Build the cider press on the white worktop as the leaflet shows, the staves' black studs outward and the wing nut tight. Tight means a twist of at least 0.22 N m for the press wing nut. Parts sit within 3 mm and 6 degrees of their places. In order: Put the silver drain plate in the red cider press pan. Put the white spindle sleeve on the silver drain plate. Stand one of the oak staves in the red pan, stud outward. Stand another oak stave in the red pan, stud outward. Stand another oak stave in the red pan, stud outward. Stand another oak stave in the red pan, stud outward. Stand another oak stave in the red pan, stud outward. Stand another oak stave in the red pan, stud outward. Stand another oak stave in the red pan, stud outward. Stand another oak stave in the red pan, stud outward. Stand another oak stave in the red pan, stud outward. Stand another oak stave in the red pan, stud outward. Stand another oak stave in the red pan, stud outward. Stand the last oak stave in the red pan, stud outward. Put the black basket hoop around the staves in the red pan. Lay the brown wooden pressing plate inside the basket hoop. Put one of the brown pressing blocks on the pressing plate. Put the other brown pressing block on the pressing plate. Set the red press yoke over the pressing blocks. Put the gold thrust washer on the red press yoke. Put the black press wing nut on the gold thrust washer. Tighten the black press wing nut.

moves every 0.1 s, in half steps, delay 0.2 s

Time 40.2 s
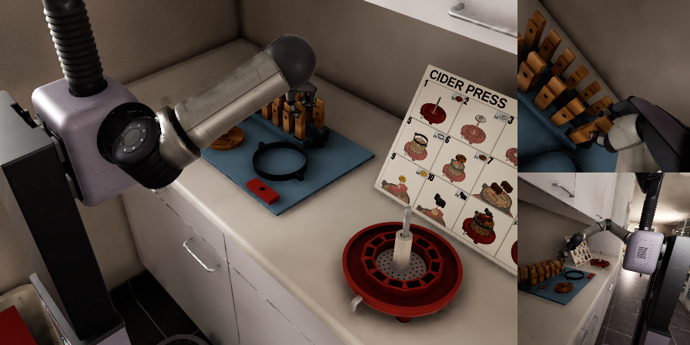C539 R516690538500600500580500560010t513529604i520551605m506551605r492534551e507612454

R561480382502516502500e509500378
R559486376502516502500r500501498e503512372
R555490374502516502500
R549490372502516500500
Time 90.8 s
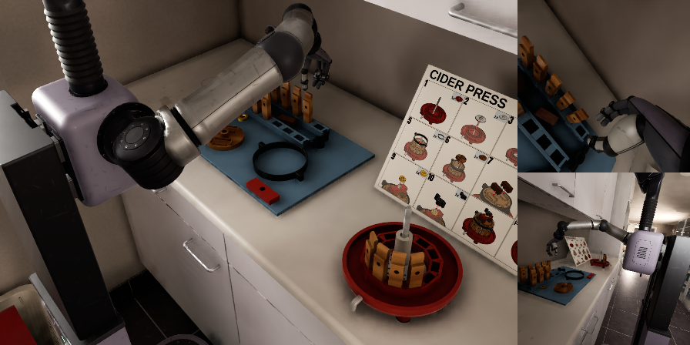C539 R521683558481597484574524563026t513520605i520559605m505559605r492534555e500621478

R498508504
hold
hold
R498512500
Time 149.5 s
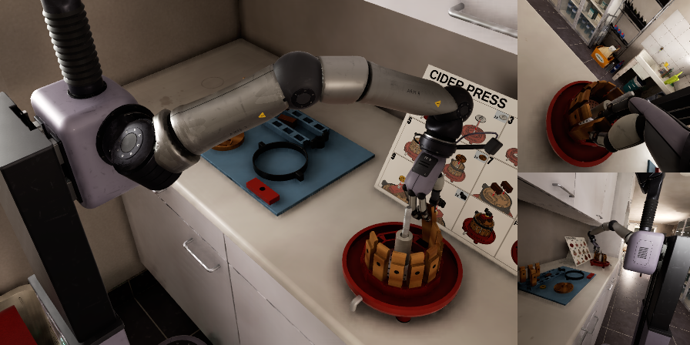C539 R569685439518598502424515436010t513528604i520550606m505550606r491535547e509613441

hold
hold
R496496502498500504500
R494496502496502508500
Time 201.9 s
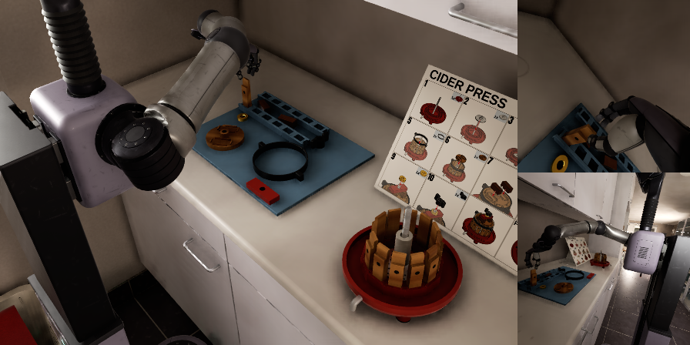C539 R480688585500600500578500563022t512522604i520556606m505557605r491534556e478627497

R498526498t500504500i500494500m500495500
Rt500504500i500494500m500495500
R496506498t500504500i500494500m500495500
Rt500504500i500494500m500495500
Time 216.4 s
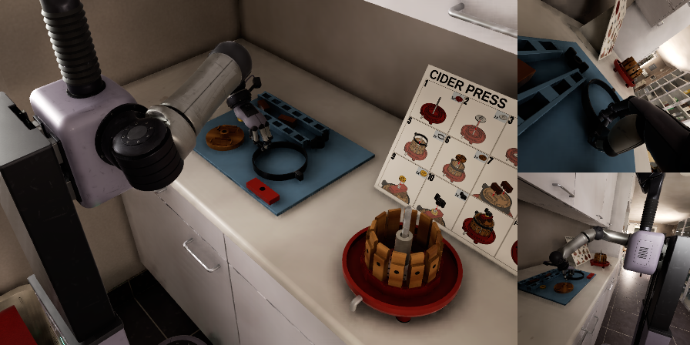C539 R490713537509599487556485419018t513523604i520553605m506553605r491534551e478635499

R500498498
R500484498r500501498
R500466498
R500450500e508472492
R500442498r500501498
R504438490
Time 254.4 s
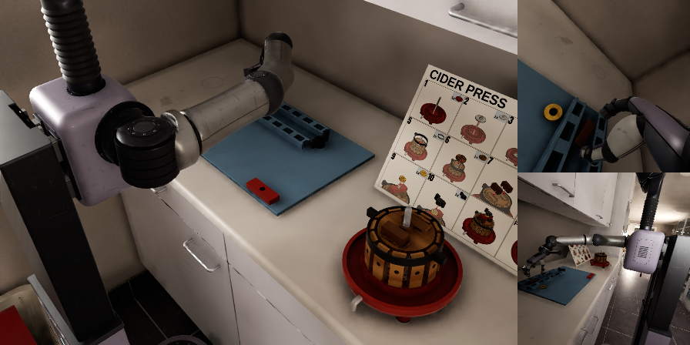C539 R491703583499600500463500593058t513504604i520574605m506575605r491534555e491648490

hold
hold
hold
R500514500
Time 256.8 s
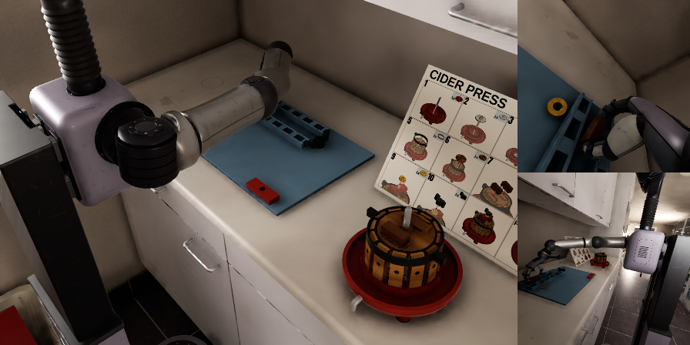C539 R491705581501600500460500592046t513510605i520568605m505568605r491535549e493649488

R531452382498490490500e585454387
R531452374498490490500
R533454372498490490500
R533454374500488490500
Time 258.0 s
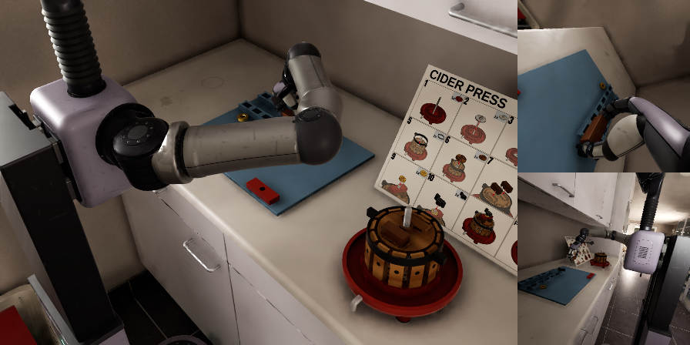C539 R510680518520598504446508584046t513510605i520568605m505568605r491536548e514633425

R533456378500488490500
R533458382500490490500
R529462396500492492500
R523470418500494492500
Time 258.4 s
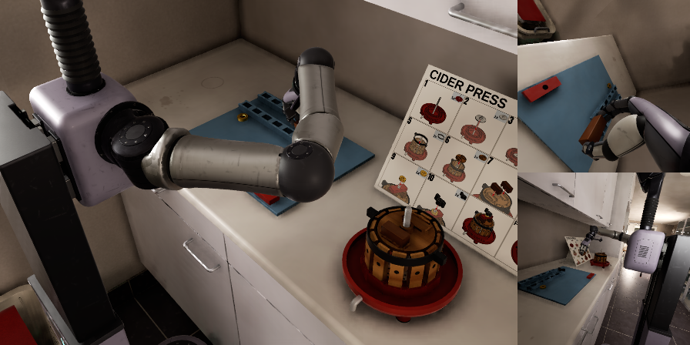C539 R516673496527596506441511580046t513510605i520568605m505568605r491536548e508633405

R514478446
R506488474
R502496492498498500500
hold
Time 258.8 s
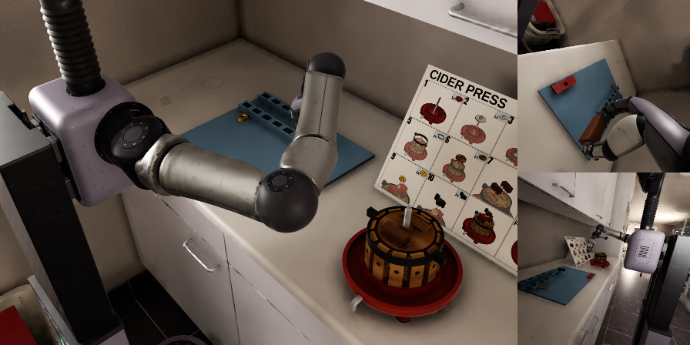C539 R519669485530595508440513579046t513510605i520568605m505568605r491536548e502635395

hold
hold
hold
hold
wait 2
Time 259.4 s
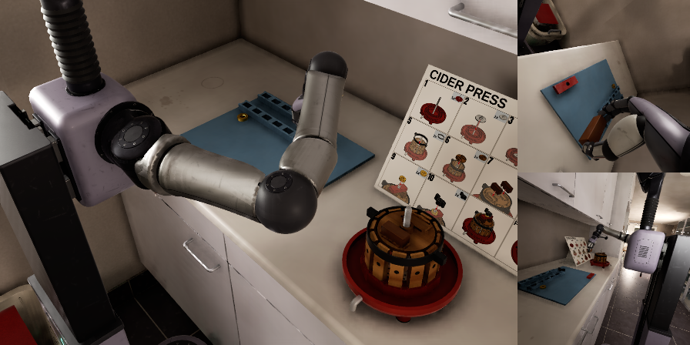C539 R520669485530595507439513578046t513510605i520568605m505568605r491536548e502635396

B500497500
B500488500
B500476500
R502500496 B500463500
B500452501
B499444501
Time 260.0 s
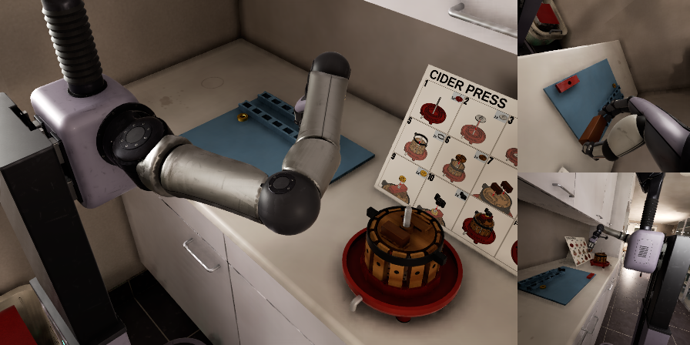C539 R523668480530595507439514578046t513510605i520568605m505568605r491536548e508635389

B499439500
B500435500
R498498502 B500435501
B500437501
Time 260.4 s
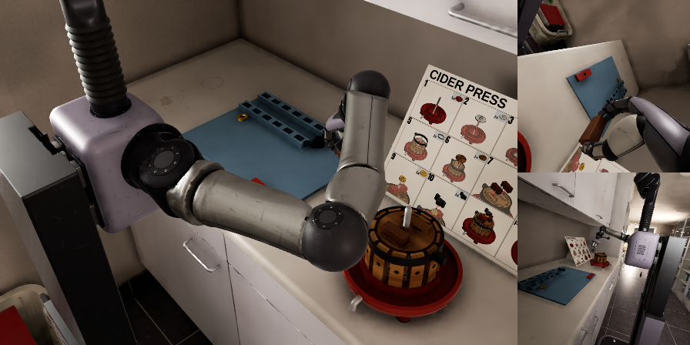C539 R539669461530595507439513578046t513510605i520568605m505568605r491536548e524635369

B499443500
B500450500
Rt500513498m501495499r500500499 B500460500
B500472500
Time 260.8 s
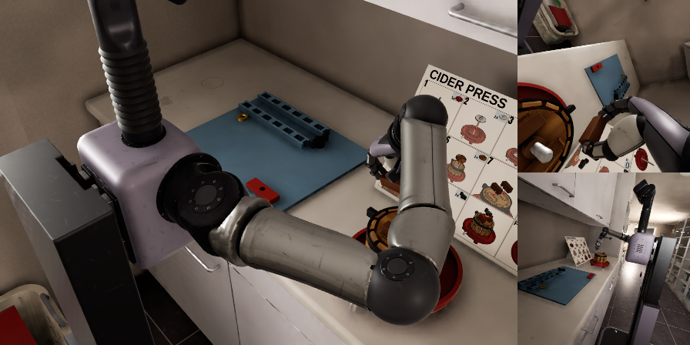C539 R555669441529595507439513578046t513510605i520568605m505568605r491536548e540635350

B499485500
hold
hold
hold
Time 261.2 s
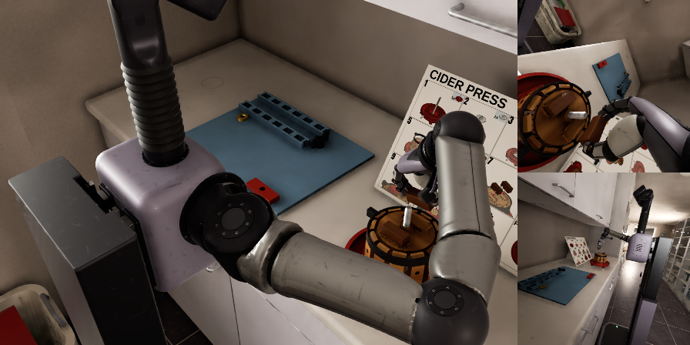C539 R562669433529595507439513578046t512510604i520568605m506568605r491536547e545635344

hold
hold
hold
hold
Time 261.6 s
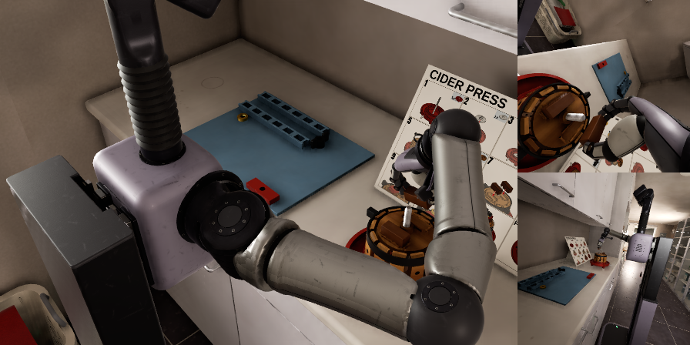C539 R561669433530595507439513578046t512510604i520568605m506569605r491536547e544635344

hold
R498512502
R498528500t502512499i498494500m499495499
R498538500
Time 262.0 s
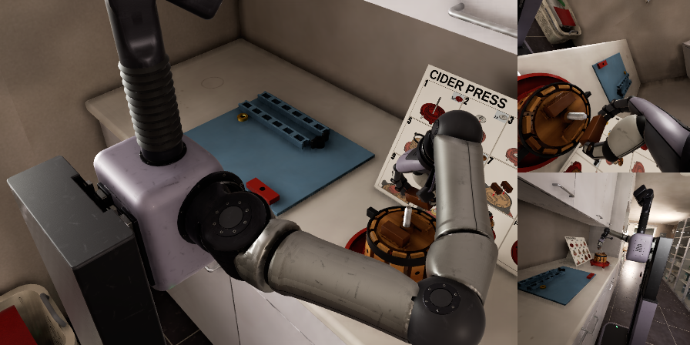C539 R561669433530595507439513578046t512510604i520568605m506569605r491536547e544635344

R498536500
R498524500
R496512500
hold
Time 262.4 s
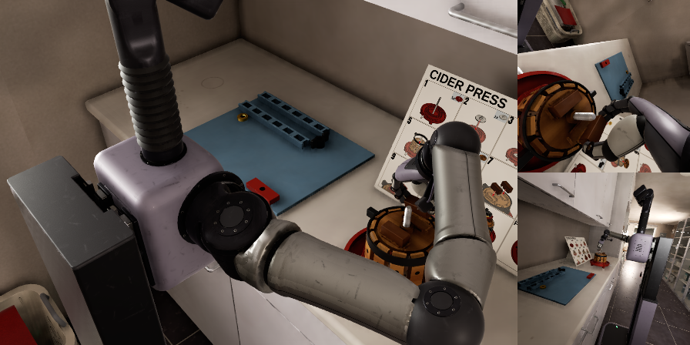C539 R561675433530595507439513578046t513510604i519568606m505568605r491536547e544637343

hold
hold
R500504504
R500510506500498500500
R500514506
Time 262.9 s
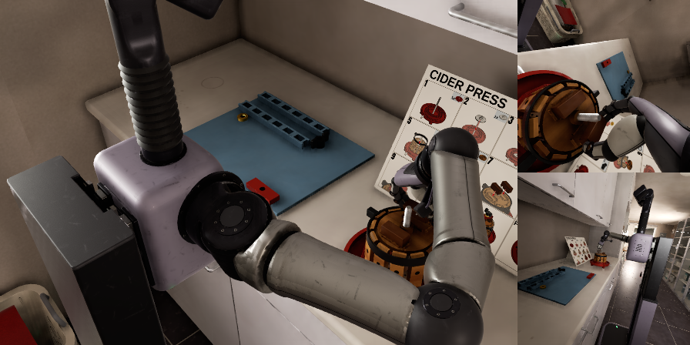C539 R561676433530595507439513578046t513510604i519568606m505568605r491536547e544637343

R498514504t499512498i500493499
R498512502
R498510502
R496506504
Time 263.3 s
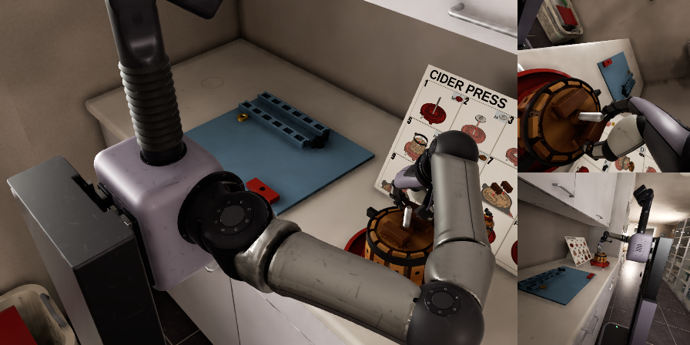C539 R561678433529595508438513577046t513510604i519568605m505568605r491536547e544637343

R494502506502500500500
R496500504506500504500
R498502500510498508500
R502502494514498512500
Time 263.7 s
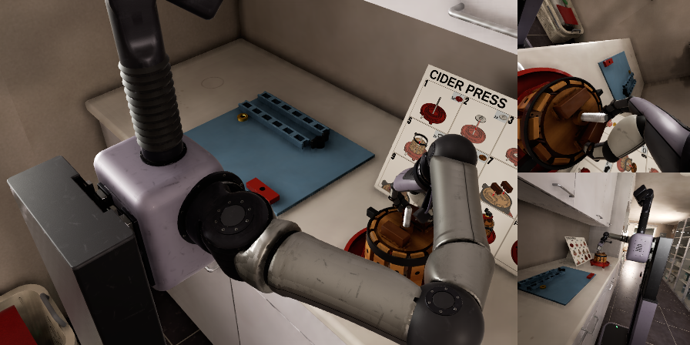C539 R561680434529595508438512577046t512510604i520568605m505568605r491536547e544637343

R504502494516496514500
R500502494512498510500t502512499
R496502496506498508500
R496500500494500510500
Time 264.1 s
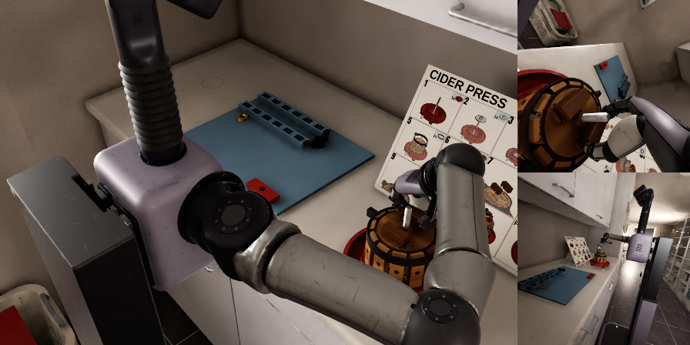C539 R561680433522596517436501577046t512510604i520568605m505568605r491536547e542639341

R502500504484500518500
R506500508478500526500
R508502510476500530500
R508502508480502524500
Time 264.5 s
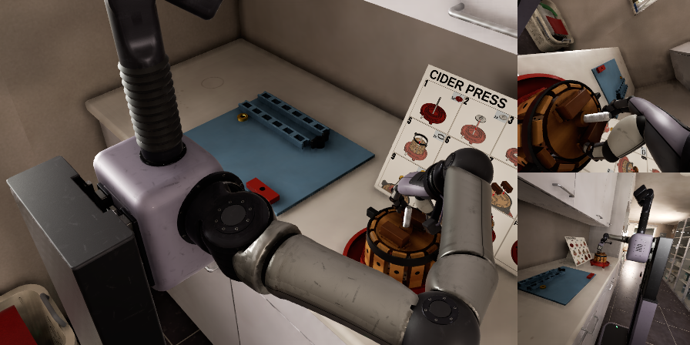C539 R561680433514598513436499577046t513510604i520568605m505568605r491536547e545637344

R506502504486502516500
R502502502492502508500
R500502500
hold
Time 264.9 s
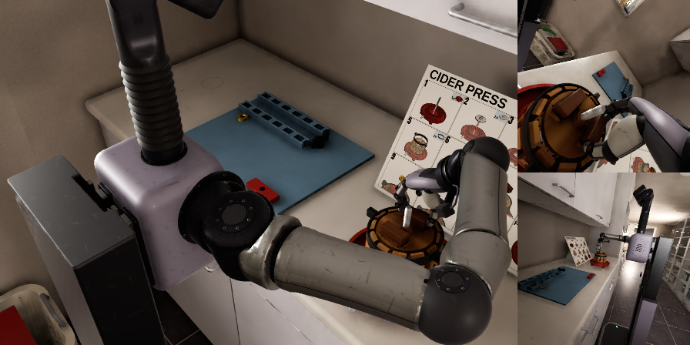C539 R562681434500600502437499577046t513510604i520568605m505568605r491536547e548636350

hold
hold
Rt500508500i500496500m500497500
Rt500501500i500499500m500499500
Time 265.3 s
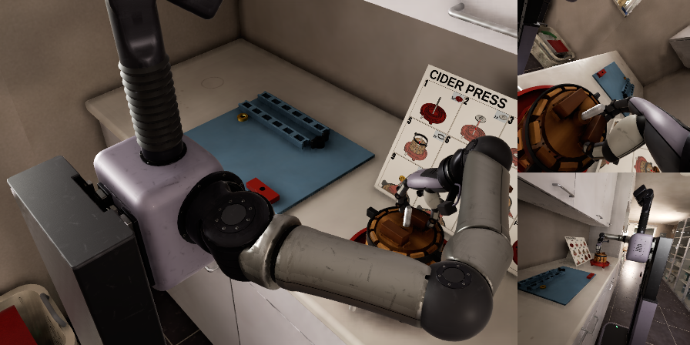C539 R562681434500600501437499578046t513510604i520568605m505568605r491536547e549636350

Rt500499500i500501500m500501500
Rt500498500i500503500m500503500
Rt500497500i500504500m500504500
Rt500494500i500506500m500506500r500499501
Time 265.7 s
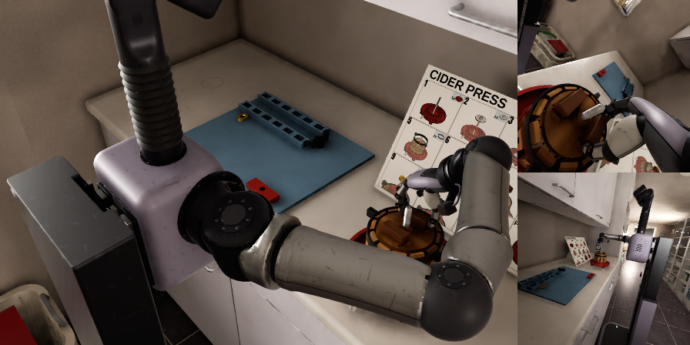C539 R562681434500600501437499578049t512508604i520569605m505570605r491536547e548636350

Rr500499504
Rt500497500r500498505
Rr501498505
Rr500499505
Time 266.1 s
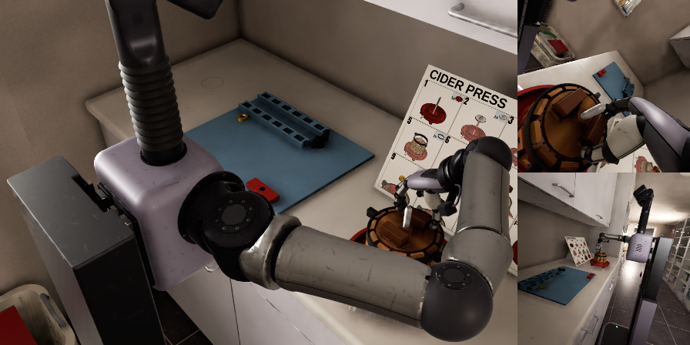C539 R562681433500600501437499578060t512503604i520575605m505575605r491535550e548636350

R498492502r500500504
R496474506500502500500
R492460516500508500500t500501500i500499500m500499500
R482462536500518500500
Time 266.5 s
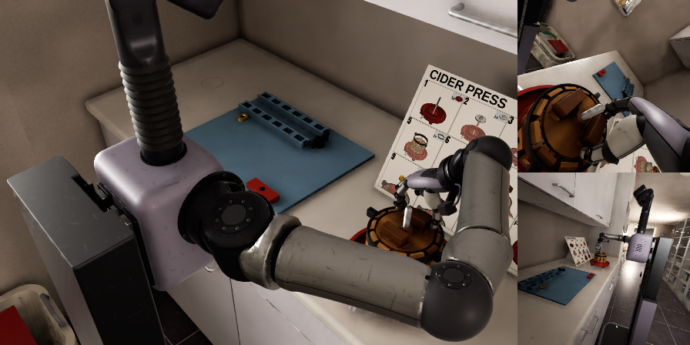C539 R562680434500600501437499578060t512503604i520575605m505576605r491534555e549636350

R470476556500528500500t500503500
R460490572500538500500t501508500i500497500m500497500r500500499
R454500578500544500500t500502500i500499500m500499500r500500501e512494524
R449510580500548500500t500506500i500496500m500497500r500500499
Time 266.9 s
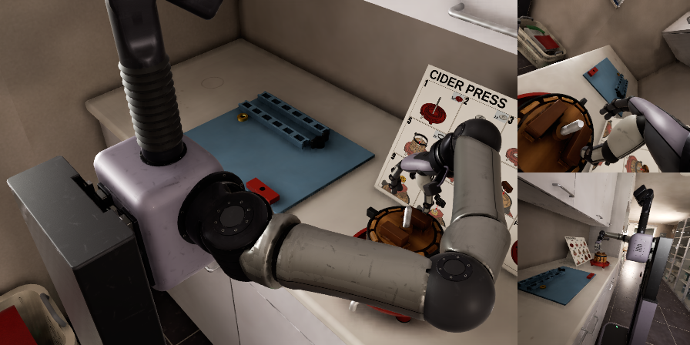C539 R558675442500600500450500586056t513506604i520574605m505574605r491534555e550633353

R446518578500548500500t500501500i500499500m500499500r500500501
R444524576502548500500t500506500i500497500m500497500r500500499
R442526574502548500500t500500501i500499500m500499500r500500501
R440528570502548500500t500504500i500497500m500498500r501500500
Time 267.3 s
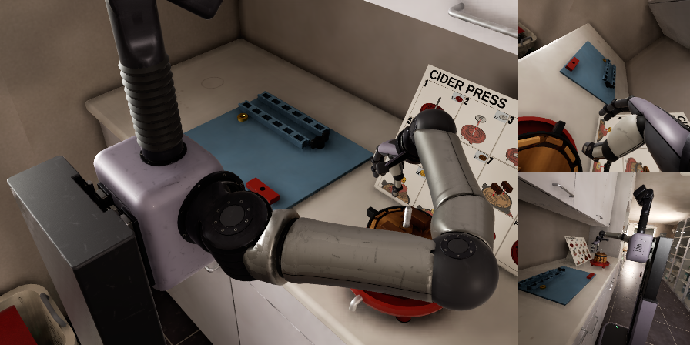C539 R549678456500600500477500597049t513510604i520571605m505572605r491534555e553631360

R438528568500548500500t500499500i500498500r500500501e516478574
R436528564500548500500t500502500e513484584
R432528562500548500500t500499500i500498500m500498500e511490594
R430528560502548500500t500502500m500499500e507494602
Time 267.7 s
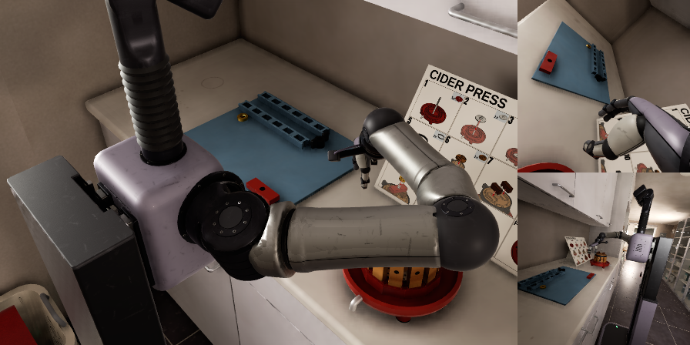C539 R539683468500600499505501600045t513512605i520569605m505570605r492534556e555627373

R428528558502548500500t500499500i500499500m500498500e501498610
R426528556502548500500e493502618
R424528552502548500500e483508624
R422526550502548500500m500499500e475512624
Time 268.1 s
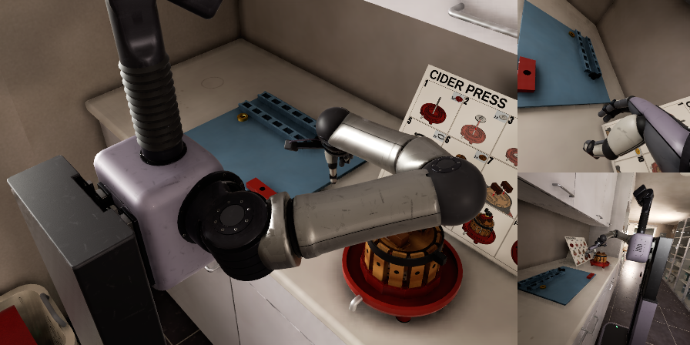C539 R527689478500600500534500594044t513512605i520568605m505569605r491534556e556626392

R420526545502548500500e463516626
R418528543500548500500e451518626
R414528539500548500500e441524624
R412530537500548500500e431530618
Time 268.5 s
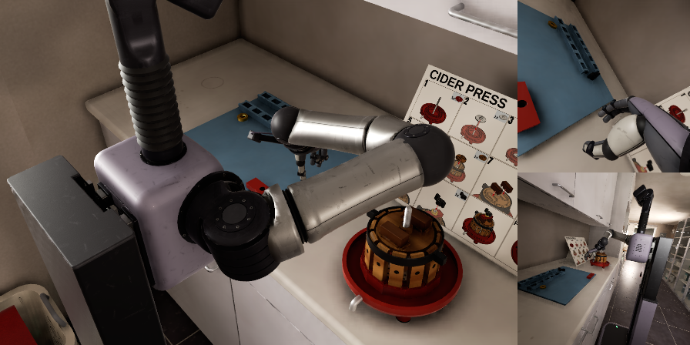C539 R513694486500600500560500580044t513511605i520568605m505568605r491534556e550629414

R412530533500546500500e425534608
R414530529500544500500e419536595
R422530524500540500500e423536580
R442536516502530500500e440536556
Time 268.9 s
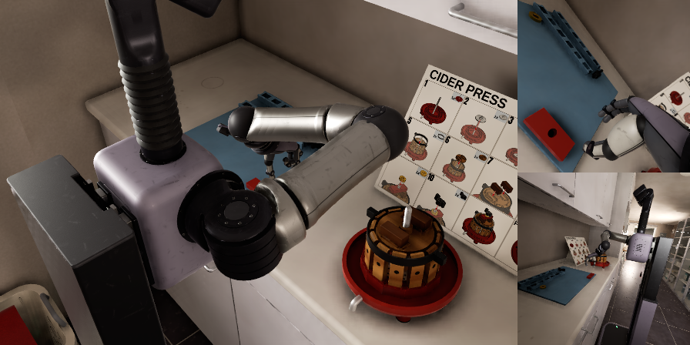C539 R498699492500600500580501560044t513511605i520568605m505568605r491534556e537634434

R464536510502518500500e460530534
R484524504
R494510500500502500500
hold
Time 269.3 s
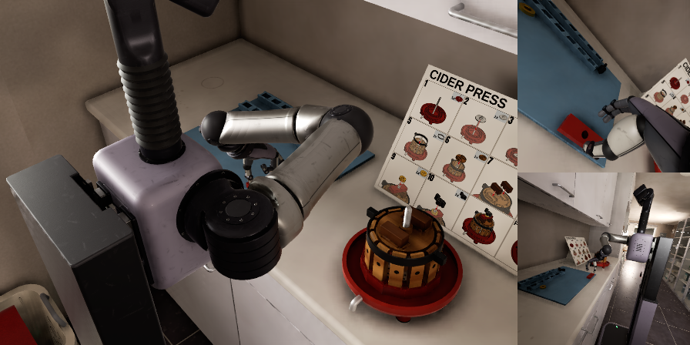C539 R490705495500600500588500548044t513511605i520568605m505568605r491534556e529640442

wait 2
R500498500
hold
R502498500
hold
R500500498
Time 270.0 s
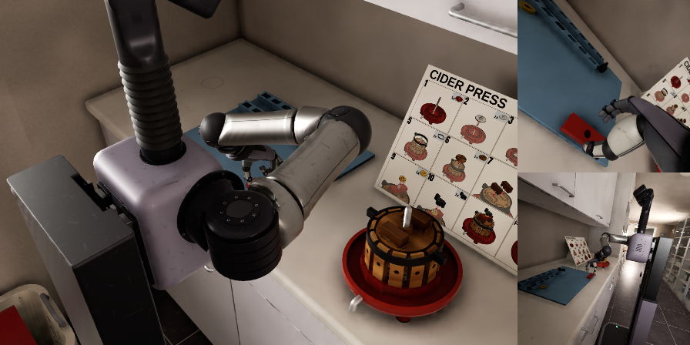C539 R490705495500600500588500548044t513511605i520568605m505568605r491534556e529640442

hold
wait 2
R500508500500494500500
R500518498500488500500
R500530498500482500500
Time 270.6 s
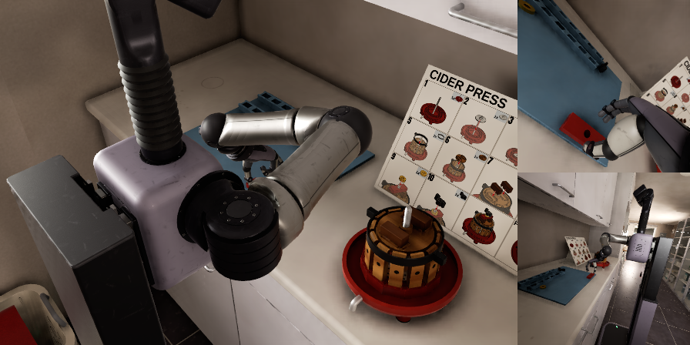C539 R490706495500600500587500549044t513511605i520568605m505568605r491534556e529640441

R498534498500480500500t500504500i500496500m500496500
R500534498500480500500t500505500i500495500m500495500
R498528498500484500500i500495500m500495500
R500516498500490500500t500505500i500495500m500495500
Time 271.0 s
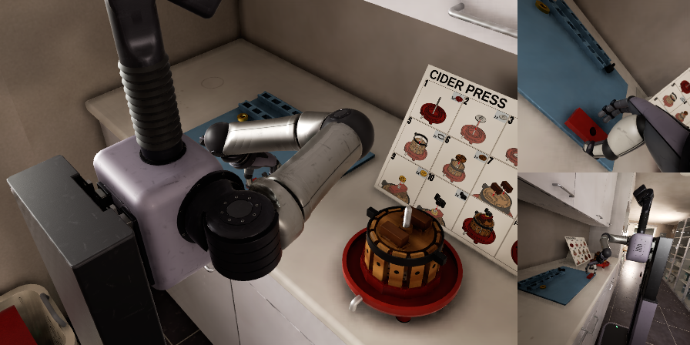C539 R490711494500600500581500558039t513514605i520565605m505565605r491534556e530641441

Rt500504500i500495500m500495500
Rt500504500i500495500m500495500
R498500500t499500500i500495500m500495500
Rt500499500i500495500m500495500
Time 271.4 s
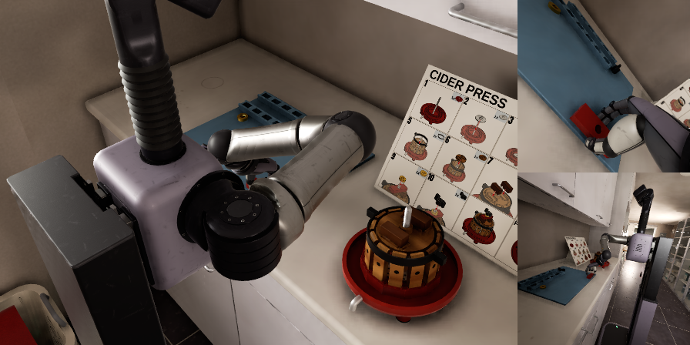C539 R490713494500600500578500562029t513518605i520559605m505559605r491534556e531641440

Rt500503500i500499500m500499500
Rt501509498i500499499m500499499r500500499
Rt501514497i499498499m500498498r500500497
Rt501514497i499496499m500496498
Ri499494499m500494498
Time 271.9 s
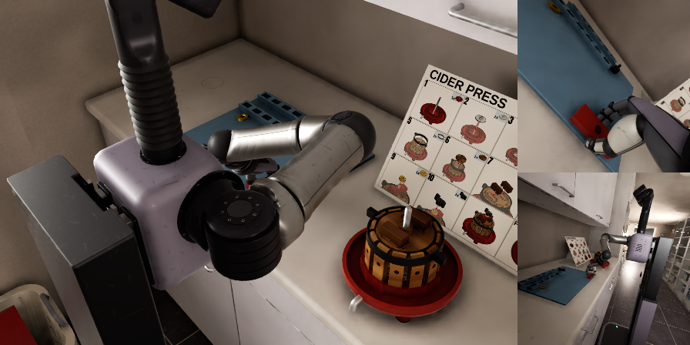C539 R490713494500600500579500562027t513518605i520558605m505558605r491534555e531642440

Rr500500498
R504490498500498500500r500500498
R508472496500496500500r500500498e514490488
R524458490500488500500
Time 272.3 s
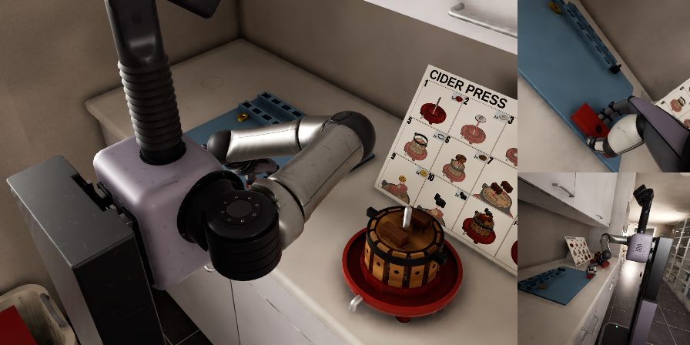C539 R490713494500600500578500562026t513519604i520558605m505558605r491534552e531641440

R548452482500476500500r500500498
R570450472500466500500
R582450463500460498500
R586450457500456498500r500501498e575450386
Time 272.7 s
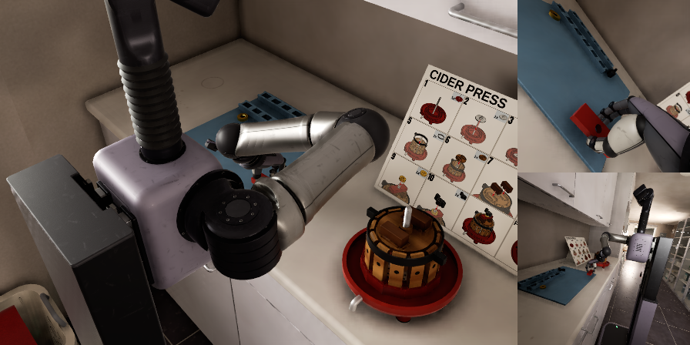C539 R497706492500600500570500571026t513519604i520558605m505558605r491534550e539635433

R584450455500454500500e569462374
R582450453500454500500e559462364
R580450449500456500500e543464364
R576452446500456500500r500501499
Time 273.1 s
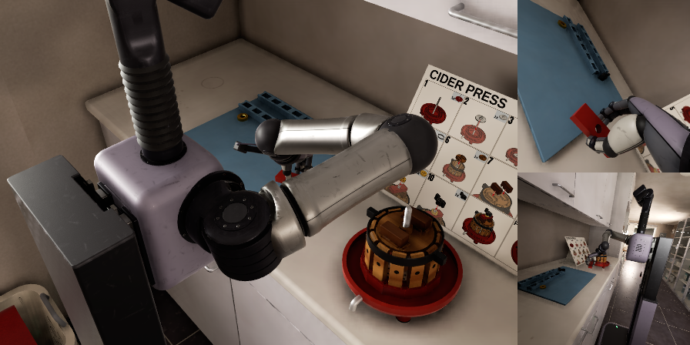C539 R513698484500600500548500588026t513520604i520558605m505558605r491535548e551628411

R572452444500454500500
R568452442500454500500
R566450438500454500500
R564450436500454500500
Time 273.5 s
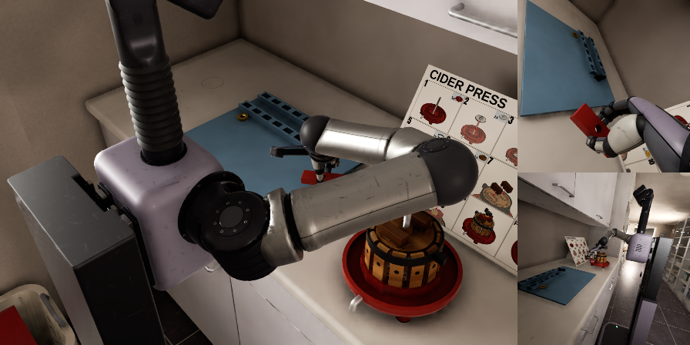C539 R526690474500600500522500598026t513520604i520558605m505558605r491536547e555622387

R562450434500454498500e487512386
R560452432500454498500
R556452428500454498500
R552452426500454500500
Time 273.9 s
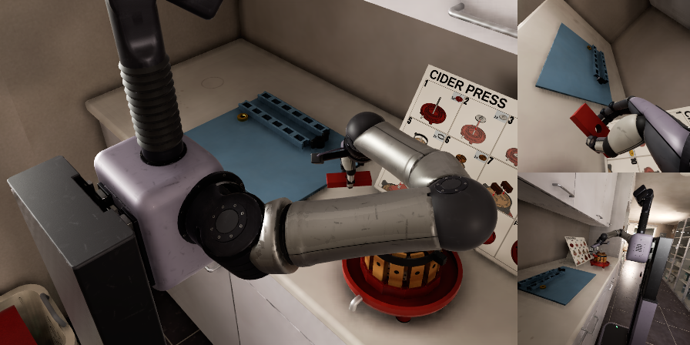C539 R538681462500600501495499600026t513520604i520558605m505558605r491536547e553623367

R548450422498454500500
R547450420498454500500
R545452416498452500500
R543456414498454500500
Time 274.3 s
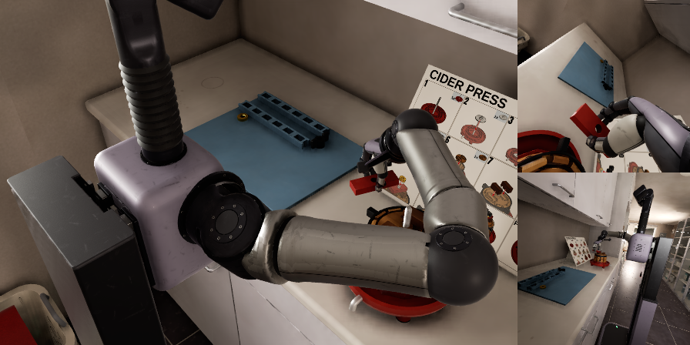C539 R548673448500600501468499595026t513520604i520558605m505558605r491536547e549628353

R539460416498456500500
R530472426498462500500
R520488442498468500500
R512502460496478500500
